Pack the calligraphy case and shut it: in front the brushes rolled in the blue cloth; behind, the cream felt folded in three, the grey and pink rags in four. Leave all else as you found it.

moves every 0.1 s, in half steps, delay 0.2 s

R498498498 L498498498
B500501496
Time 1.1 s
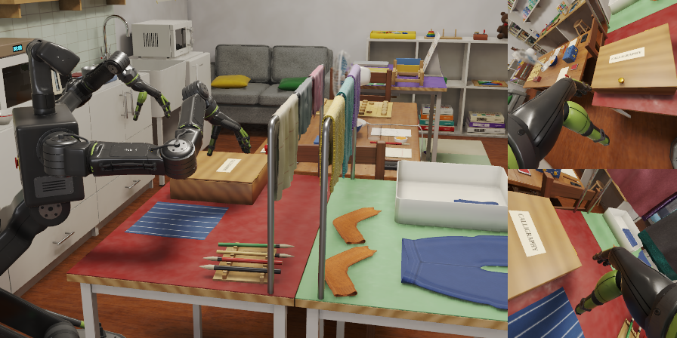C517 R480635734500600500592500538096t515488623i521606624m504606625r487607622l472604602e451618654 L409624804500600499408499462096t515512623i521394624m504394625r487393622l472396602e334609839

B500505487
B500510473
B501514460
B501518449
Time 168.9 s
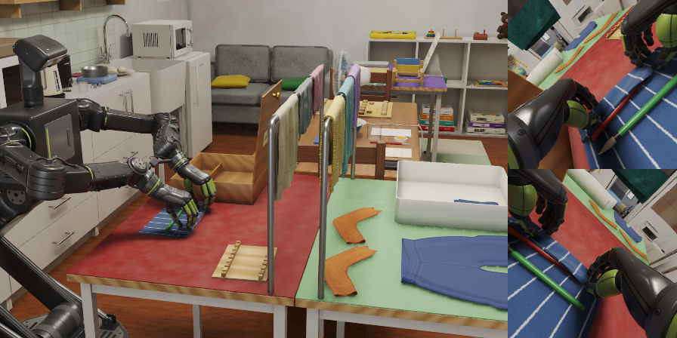C517 R450678688519598504598481503012t515533624i521560625m504561625r488561622l473563609e372623623 L457679724515598488412519544012t515466625i521439625m504439625r487439622l472437609e418636817

Rt500500501
Rt501501500i500499500r500494500l500494500
Rt501506498i500497499m500498499
Rt501508498i500495499m500497499r500494500l500495500 Lt500501500
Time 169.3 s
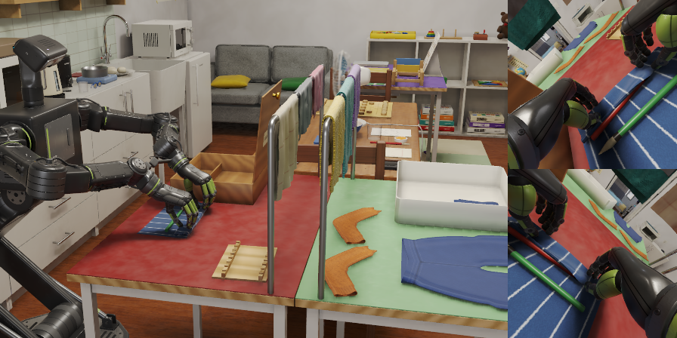C517 R450678688519598504598481503012t515533624i521560625m504560625r488561622l472563609e372623623 L457679724515598488412519544013t515467625i521439625m504439625r487439622l472437609e418636817

Rt501505499i500497500m500498500
Rt500502500i500499500l500499500
Rt500499500r500499500l500498500
Rt500499501r500498500 Lt500501500
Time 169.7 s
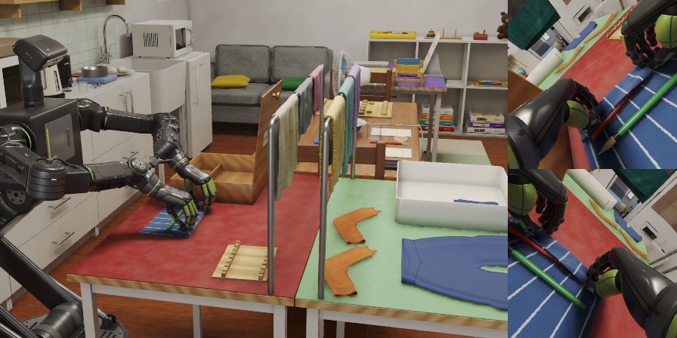C517 R450678688519598504598481503003t516539623i521556625m504558625r488555622l472557609e372623623 L457679724515598488412519544013t515467625i521439625m504439625r487439622l472437609e418636817

Rt500498501
Rt500498501
Rl500499500
hold
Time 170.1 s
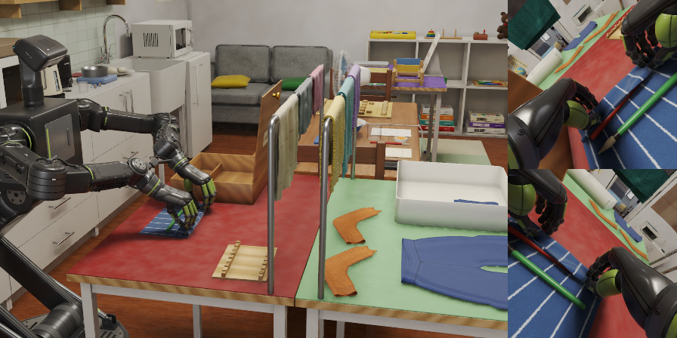C517 R450678688519598504598481503004t515538624i521556624m504558625r488553622l473555609e372623623 L457680724515598488412518544013t515467624i521439625m504439625r487439622l472437609e418636817

Rt500499500
hold
Rt500499500
hold
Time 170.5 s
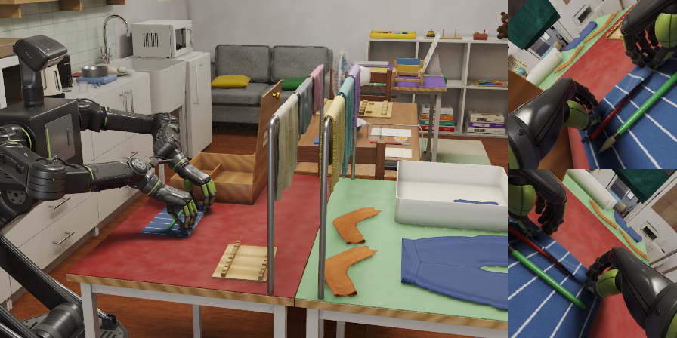C517 R450678688519598504598481503005t515537624i521556624m504558625r488552622l473554609e372623623 L457680724515598488412518544014t515467624i521439625m504439625r487439622l472437609e418636817

hold
hold
hold
Lt500500499
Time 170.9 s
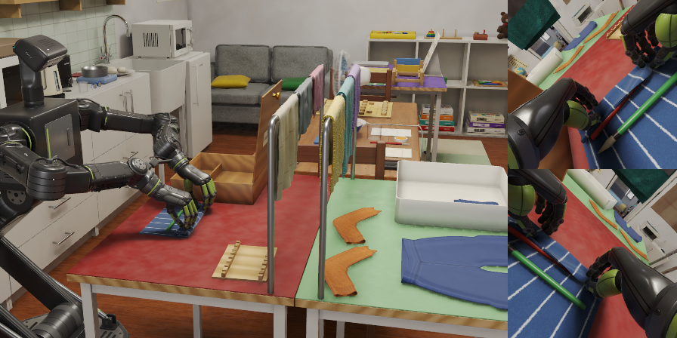C517 R450678688519598504598481503006t515536624i521556624m504558625r488552622l473554609e372623623 L457680724515598488412518544014t515467624i521439625m504439625r487439622l472437609e418636817

hold
hold
L498498500t500498500i500501500m500501500r500505500l500505500
Lt501492499i500504499m500502499
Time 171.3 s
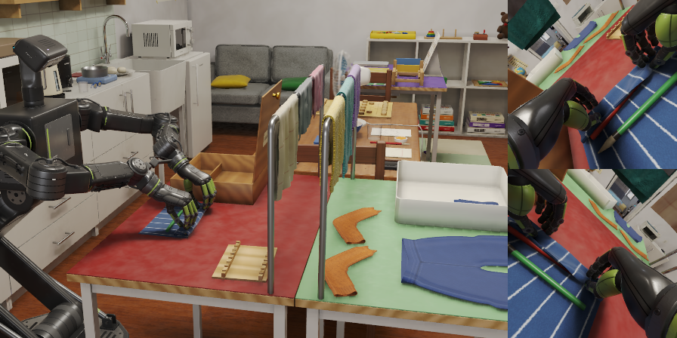C517 R450678688519598504598481503006t515536624i521556624m504558625r488552622l473554609e372623623 L457680724515598488412518544013t515467624i521439625m504439625r487439622l472437609e418636817

Lt501487497i500507498m500504499
Lt501487496i500507498r500502500l500502500
Lt500494498i500503499r500502500l500502500
Lt500501500i500501500r500502500
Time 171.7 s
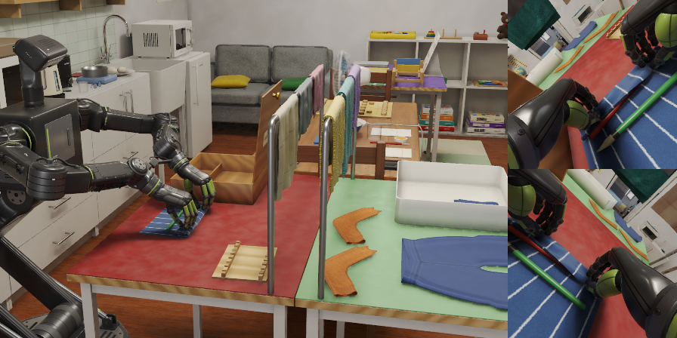C517 R450678688519598504598481503006t515536624i521556624m504558625r488552622l473554609e372623623 L457680724515598488412518544000t516457622i521444624m504442624r487444622l472442609e418636817

Lt500503501i499500500r500502500
Lt500504502l500501500
Lt500504502i500498501m500499501
Lt500504502
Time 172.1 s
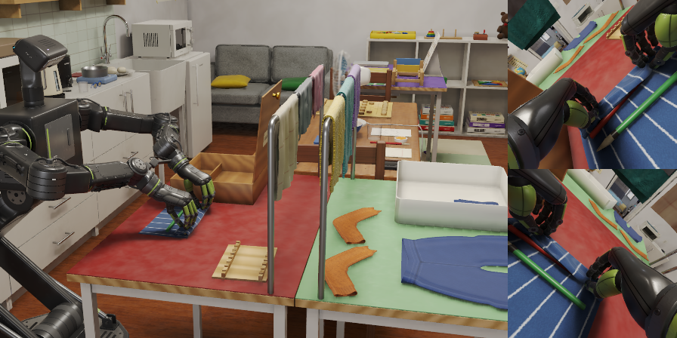C517 R450678688519598504598481503006t515536624i521556624m504558625r488552622l473554609e372623623 L457680724515598488412519544000t516459622i521444624m504443624r487446622l472443609e418636817

Lr500501500l500501500
Lm500501500
Li500501500r500502500l500502500
hold
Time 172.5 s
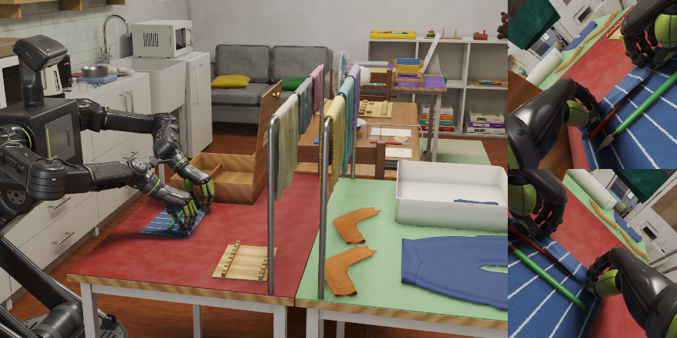C517 R450678688519598504598481503006t515536624i521556624m504558625r488552622l473554609e372623623 L457680724515598488412519544005t516462624i521442625m504442625r487446622l472445609e418636817

hold
hold
hold
R502496500501502496500i500501500 L502498500497500495500
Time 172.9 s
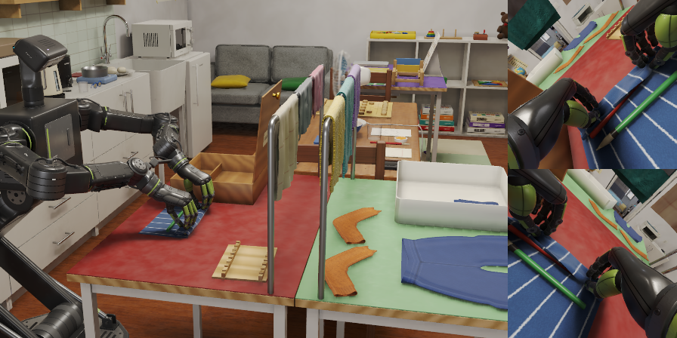C517 R450678688519598504598481503006t515536624i521556624m504558625r488552622l473554609e372623623 L457680724515598488412519544005t516463624i521443625m504443625r487448622l472446609e418636817

R506494499501504492500t500498501i500503501m500501501r500502500l500503500 L504496499495498491500t499502500i500499500m500499500r500498500l500498500
R506496499503504496500t500494500i500507501m500505500r500509500l499509500 L504496499497496495500t499507500i500494500m500494500r500491500l500493500
R506496499504504501500t500494500i500507501m500506500r500512500l500510500 L504498499498496502500r500489500l500489500
R506496499504504503500t500490500i500510500m500510500r500509499l500514500 L506498499497496506500t500511500i500490500m500490500r500486500l500486500
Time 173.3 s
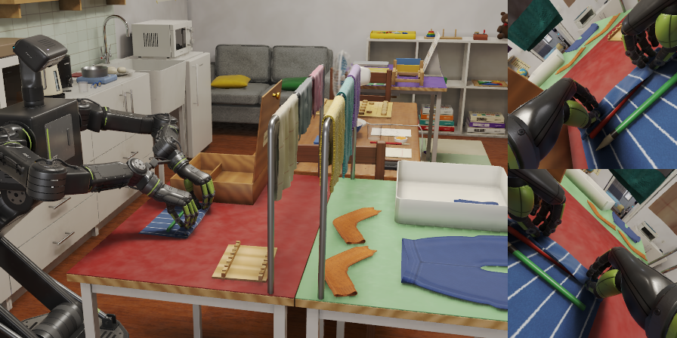C517 R451678688522597505598478501008t515535624i521558625m504559625r488554622l473556609e372624623 L458679724518597486412522543006t515464624i521443625m504442625r487447622l472445609e418637817

R504498499503504505500t500495500i500505500m500505500r500507500l500508500 L504496499499496506500t500506500i500494500m500495500r500492500l500492500e505490493
R506498499505506509500t500493500i500507500m500507500r500509500l500509500 L504498499499494508500t500510500i500492500m500493500r500492500l501491500
R506498499504506511500l500505500 L506498499500494510500t500505500m500495500r500495500
R506498499504504511500t500494500i500506500m500506500r500507500l500506500 L506498499500496512500t500505500i500495500m500495500r500494500l500494500
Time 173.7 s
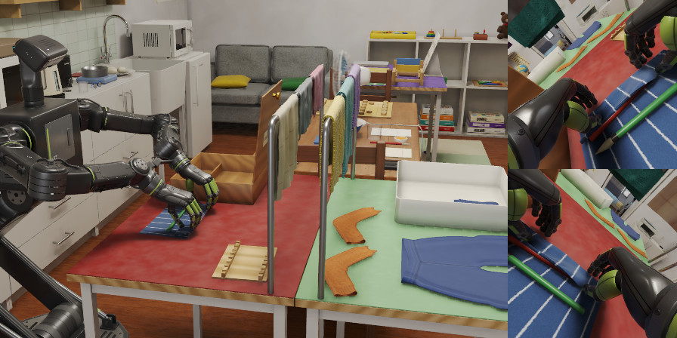C517 R452678688519598507598482497026t515526624i521567625m504567625r488566621l472570609e373623624 L459679723515598486410519540026t515474624i521433625m504433625r487433622l472432610e418636816

R506500499504504511500t500495500m500504500r500504500 L506498499500496514500t500503500i500497500m500496500l500496500
R504500499506504511500 L504500501502496514500
R502500498504504513500i500502500r500502500l500501500e509488508 L502500500502496512500i500499500r500499500
R502500498504506515500i500501500m500501500r500501500l500501500 L502502500502494514500
